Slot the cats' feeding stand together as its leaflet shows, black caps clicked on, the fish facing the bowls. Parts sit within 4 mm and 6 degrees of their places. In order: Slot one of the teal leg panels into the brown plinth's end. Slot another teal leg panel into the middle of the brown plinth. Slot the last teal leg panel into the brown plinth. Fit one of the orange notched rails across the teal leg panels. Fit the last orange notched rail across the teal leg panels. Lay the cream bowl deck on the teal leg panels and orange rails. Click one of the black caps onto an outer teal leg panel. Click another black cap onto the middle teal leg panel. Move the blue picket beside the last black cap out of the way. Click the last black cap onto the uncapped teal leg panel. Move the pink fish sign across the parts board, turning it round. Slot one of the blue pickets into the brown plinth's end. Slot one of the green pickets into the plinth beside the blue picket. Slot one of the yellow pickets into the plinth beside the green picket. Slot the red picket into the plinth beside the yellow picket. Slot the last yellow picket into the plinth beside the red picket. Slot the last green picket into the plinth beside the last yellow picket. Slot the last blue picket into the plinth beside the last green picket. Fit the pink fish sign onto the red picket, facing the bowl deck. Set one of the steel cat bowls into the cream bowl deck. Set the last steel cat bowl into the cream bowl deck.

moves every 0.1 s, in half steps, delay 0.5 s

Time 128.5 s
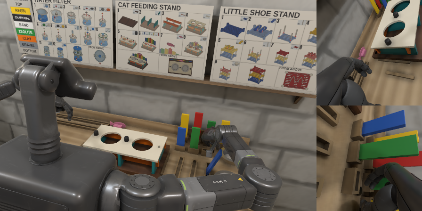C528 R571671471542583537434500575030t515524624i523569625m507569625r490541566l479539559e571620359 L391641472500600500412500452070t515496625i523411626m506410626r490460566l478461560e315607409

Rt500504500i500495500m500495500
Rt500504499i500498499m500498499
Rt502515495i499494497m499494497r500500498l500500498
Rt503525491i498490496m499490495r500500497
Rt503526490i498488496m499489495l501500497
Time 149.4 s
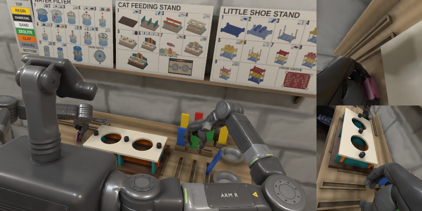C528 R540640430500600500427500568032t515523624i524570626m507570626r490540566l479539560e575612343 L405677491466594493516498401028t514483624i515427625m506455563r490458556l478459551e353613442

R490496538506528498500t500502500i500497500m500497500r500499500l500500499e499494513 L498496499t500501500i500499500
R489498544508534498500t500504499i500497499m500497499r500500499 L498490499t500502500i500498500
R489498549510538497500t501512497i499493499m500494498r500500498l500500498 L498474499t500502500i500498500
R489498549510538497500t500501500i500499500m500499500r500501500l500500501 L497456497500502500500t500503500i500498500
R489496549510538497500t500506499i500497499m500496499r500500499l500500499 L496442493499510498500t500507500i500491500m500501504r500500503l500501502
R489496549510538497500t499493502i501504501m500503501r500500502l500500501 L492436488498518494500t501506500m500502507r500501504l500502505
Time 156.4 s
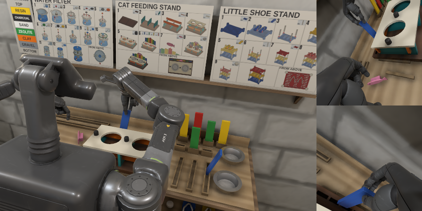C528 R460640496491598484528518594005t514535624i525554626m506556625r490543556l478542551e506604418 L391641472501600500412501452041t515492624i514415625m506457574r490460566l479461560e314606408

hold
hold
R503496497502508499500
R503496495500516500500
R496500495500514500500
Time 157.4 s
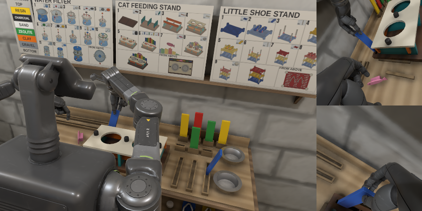C528 R450643499488598482535521591005t514535624i525554626m506556625r490543556l478542551e493601419 L391641472501600500412501452041t515492624i514415625m506457574r490460566l479461560e314606409

R508502498
R513500501
R512498499502500499500
R507496494507500496500
R495496481516500489500
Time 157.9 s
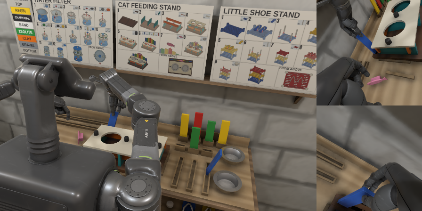C528 R449645499488598483535521591005t515535625i525554626m506556625r490543556l478542551e492603419 L391641472501600500412501452041t515492624i514415625m506457574r490460566l479461560e314606409

R483496467525498485500
R473500462526496480500
R468504465523496477500e494488500
R467508470520498476500
R472512474517500481500
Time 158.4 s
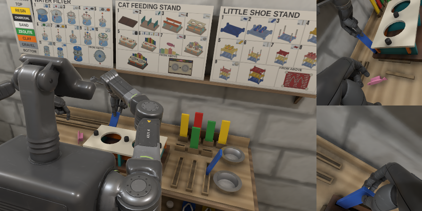C528 R451646498491599488536515592005t515535625i525554626m506556625r490543556l478542551e497603419 L391641472501600500412501452041t515492624i514415625m506457574r490460566l479461560e314606409

R485510483511500489500
R496508493
hold
R501500498
hold
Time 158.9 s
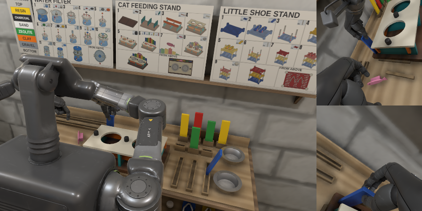C528 R444648491510599508534489593005t515535625i525554626m506556625r490543556l478542551e497601419 L390641472501600500412501452041t515492624i514415625m506457574r490460566l479461560e314606409

hold
Rt502508498i499496499m500497499
R501496498t500499500i500499500m500499500
Ri500501500m500501500
R501492498t500499500i500502500m500502500
R501474498t500499500i500503500m500503500
R509456495t500498500i500503500m500503500
R540454489t500493500i499510500m500508500r500498503l501498502
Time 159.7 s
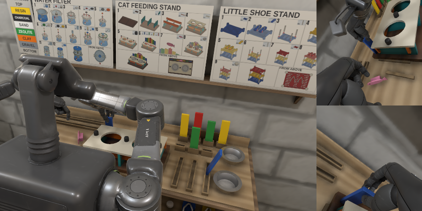C528 R443649491512599510533487593006t515534625i525554626m506556625r490543556l478542551e497602419 L391641472501600500412501452041t515492624i514415625m506457574r490460566l479461560e314606409

R578466481502498501500t500495500r500499503l500499503e580478488
R606478477m500506500r500498507l501498505e606484479
R615490474502498501500r500500504l500499503e610494472
R615494472502498501500r500499502e610500463
R613494473502498501500r500500502l500500502e603504459
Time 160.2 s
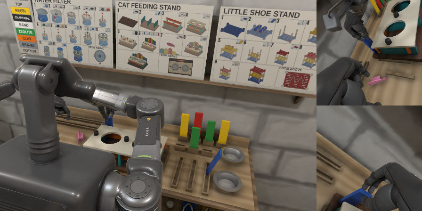C528 R444643491512599510533487593012t515531625i525558626m506559626r490543556l478542551e500599419 L391641472501600500412501452041t515492624i514415625m506457574r490460566l479461560e314606409

R613492473501498502500e599504452
R615492474501498502500r500500502e595504445
R615494474502496501500r500500502l500500502e591506438
R613494475502498501500e583504433
R613494473502498501500r500500502
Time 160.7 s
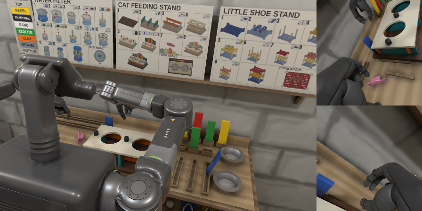C528 R471640485510599513532484593024t515527625i524566626m506566626r490541562l478540556e528597411 L391641472501600500412501452041t515492624i514415625m506457574r490460566l479461560e314606409

R613494473502498501500r500499501l501499501
R615494474503498503500
R615494474503498503500e557510422
R615494473e551510422
R613494473502498501500e543508424
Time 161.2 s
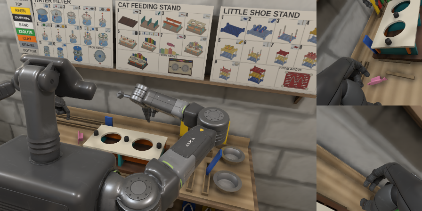C528 R500638479509598515530483594024t515527625i524566626m506566626r490541565l478540559e551598394 L391641472501600500412501452041t515492624i514415625m506457574r490460566l479461560e314606408

R613500475502498501500e538512425
R604502478502498501500
R572522482502498501500
R537536490
R513528496
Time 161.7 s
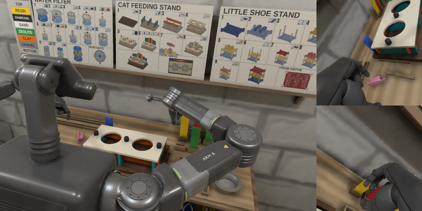C528 R529637473507598518529481594024t515527625i524566626m506566626r490540566l479539560e566601374 L391641472501600500412501452041t515492624i514415625m506457574r490460566l479461560e314607408

hold
hold
R499498496
hold
hold
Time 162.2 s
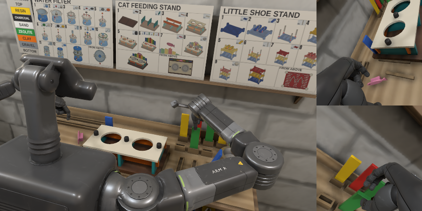C528 R548642469505598519527480594024t515527625i524566626m506566626r490540566l479539560e571605363 L391641472501600500412501452041t515492624i514415625m506457574r490460566l479461560e314606409

R499512498t500505500i500494500m500497500
R498524499t500507500i500492500m500495500
R498520499i500492499m500495499
R499506498500500500500t500506500i500492499m500494500
Rt500506499i500493499m500495500
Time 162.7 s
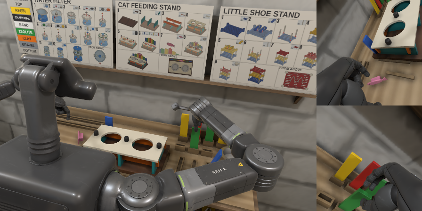C528 R548643469505598519527480594024t515527625i524566626m506566626r490540566l479539560e571605363 L391641472501600500412501452041t515492624i514415625m506457574r490460566l479461560e314606408

Rt500506499m500496500
Rt500501500i499500500m500495500
Rt500501499i499500499m500495500
Rt501505499i499496499m500499500
Rt501512497i499493498m500498498r500500499l500501498
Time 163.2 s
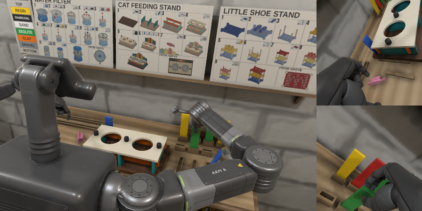C528 R548647469505598519527480594009t515534625i524557626m506560625r490540566l479539560e571607363 L391641472501600500412501452041t515492624i514415625m506457574r490460566l479461560e314606408

Rt502517495i498491498m500496497r500500497l501500497
R499486498t502517494i498491497m500494496
R499466498i498490496m499492496r500500497l501500497
R494448502500500500500r500500497
R485442504498500501500m499493497l500500498
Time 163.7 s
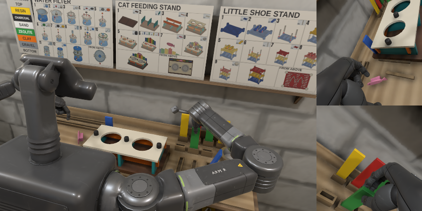C528 R548647469505598519527480594007t515534625i524556626m506557626r490540566l479539560e571607363 L391641472501600500412501452041t515492624i514415625m506457574r490460566l479461560e314606409

R460454511495500504500r500500497l500500498e485472535
R428476524491500507500e474472557
R401492533488500510500t502517495r500501497l500501498
R394496536488500510500
R394498536488502510500
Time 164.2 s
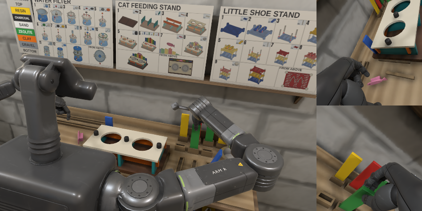C528 R547640469505598519527481594005t515536625i525555626m506556625r490540561l479539555e570604365 L391641472500600500412501452041t515492624i514415625m506457574r490460566l479461560e314606408

R396498535488502510500i497492498r500501498l500501498
R395498533488500510500e436482578
R393498534488500510500
R396498535488500510500t503517494i498491497r499501499l500501499
R394500536488500510500
